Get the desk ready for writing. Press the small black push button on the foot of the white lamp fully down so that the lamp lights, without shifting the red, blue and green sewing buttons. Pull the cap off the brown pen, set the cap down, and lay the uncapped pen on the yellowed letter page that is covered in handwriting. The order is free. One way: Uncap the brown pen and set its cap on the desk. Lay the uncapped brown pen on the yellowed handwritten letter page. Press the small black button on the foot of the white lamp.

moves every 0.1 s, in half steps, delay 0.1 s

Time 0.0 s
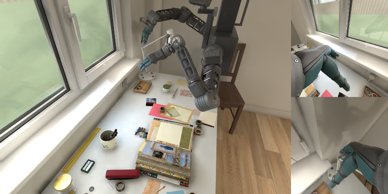C536 R498608588475594478489520597096t515488623i521606624m504606625r487607622e583563631 L507609486464582545582505556096t515512623i521394624m504394625r487393622e584633423

hold
Lm500502500
Li498500500m500519499r500511501
Li496500500m500544485r500542494
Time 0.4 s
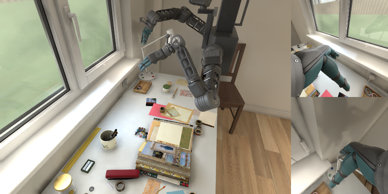C536 R498608588475594478489520597096t515488623i521606624m504606625r487607622e583563631 L507609486464582545582505556096t515512623i521394624m504396625r487394622e584633423

Li495500500m501555462r502563467
Lm502540457r503550448
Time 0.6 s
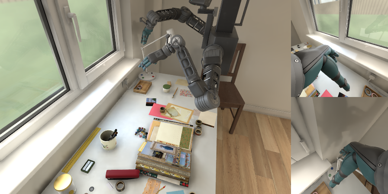C536 R498608588475594478489520597096t515488623i521606624m504606625r487607622e583563631 L507609486464582545582505556085t515512623i518395624m504429617r487424620e584633423

Li498500500m502517470r502522456
Lm501504488r501502478
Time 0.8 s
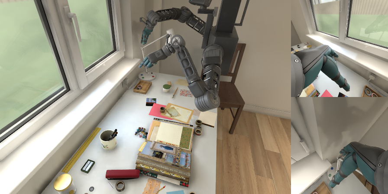C536 R498608588475594478489520597096t515488623i521606624m504606625r487607622e583563631 L507609486464582545582505556072t515512623i516396624m505455585r490460580e584633423

Lm500501494r500500492
Lm500500495
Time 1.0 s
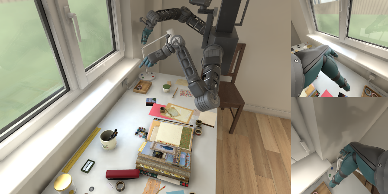C536 R498608588475594478489520597096t515488623i521606624m504606625r487607622e583563631 L507609486464582545582505556071t515512623i515395624m506457579r490460569e584633423

Lr500500498
Ri501500500r500489501
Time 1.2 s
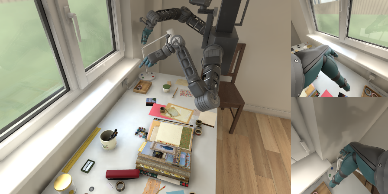C536 R498608588475594478489520597096t515488623i521606624m504606625r487607622e583563631 L507609486464582545582505556072t515512623i515395624m506457575r490460567e584633423

Ri502500500m501500500r500458494
Ri502500500m502500500r502437467
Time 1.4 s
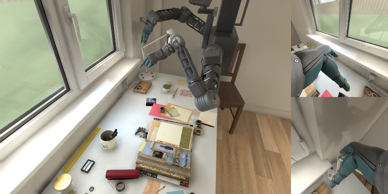C536 R498608588475594478489520597096t515488623i522605624m504606625r487599622e583563631 L507609486464582545582505556072t515512623i515394624m506456574r490460566e584633423

Rm502500500r503450448
Rr502479458
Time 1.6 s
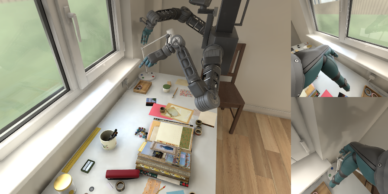C536 R498608588475594478489520597096t515488623i523605624m505606625r488550602e583563631 L507609486464582545582505556072t515512623i515394624m506456574r490460566e584633423

Rr501496480
Rr500499493
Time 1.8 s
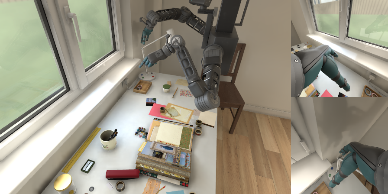C536 R498608588475594478489520597096t515488623i523606624m506606625r490540573e583563631 L507609486464582545582505556072t515512623i515394624m506456574r490460566e584633423

Rr500500495
R500496500r500501496 L500496500
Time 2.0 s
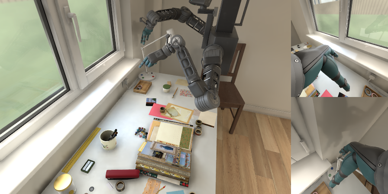C536 R498608588475594478489520597096t515488623i523606624m506606625r490539569e583563631 L507609486464582545582505556072t515512623i515394624m506456574r490460566e584633423

R500484500e500484500 L500484500e500484500
R500468500e500466500 L500468500e500468500
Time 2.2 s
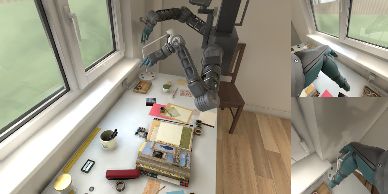C536 R498607589475594478489520597096t515488623i523606624m506606625r490540566e583563631 L507609486464582545583505556072t515512623i515394624m506456574r490460566e584633423

R500454500e500456500 L500454500e498454500
R500448500e500456498 L500450500e496450498
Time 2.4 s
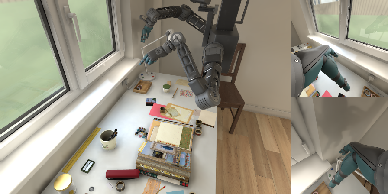C536 R498604588475594478489520597096t515488623i523606624m506606625r490540566e583559631 L507605486464582545582505556072t515512623i515394624m506456574r490460566e584629423

R500452500e500458498 L500454500e498454500
R500458500e500458498 L500458500e498458500
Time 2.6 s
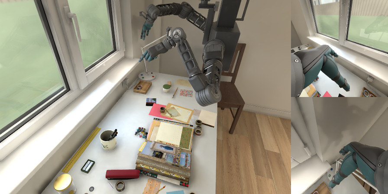C536 R498597588475594478489520597096t515488623i523606624m506606625r490540566e584554631 L507599486464582545582505556072t515512623i515394624m506456574r490460566e584624423

R500462500e500460500 L500460500e500460500
R500460500e500460500 L500460500e500460500
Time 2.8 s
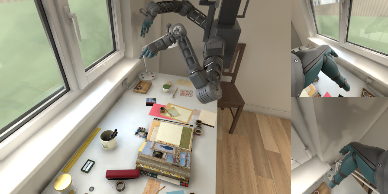C536 R498593589475594478489520597096t515488623i523606624m506606625r490540566e584550631 L507594486464582545582505556072t515512623i515394624m506456574r490460566e583619423

R500460500e500460500 L500460500e500460500
R500462500e500460500 L500462500e500462500
